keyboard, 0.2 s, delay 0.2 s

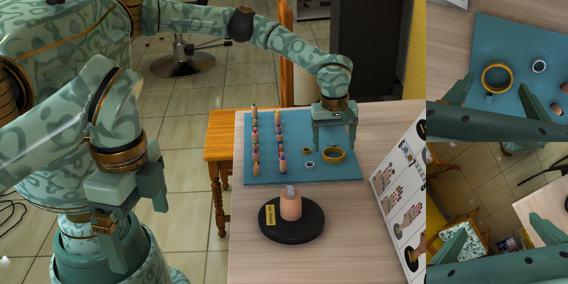R -145 419 464, 0 100 0, 36 0 93, 110. L 250 670 1017, 2 100 -1, -100 2 7, 79. Base. Camera 1463, -6 52 85, 99 11 0

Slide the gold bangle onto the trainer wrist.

L> f12
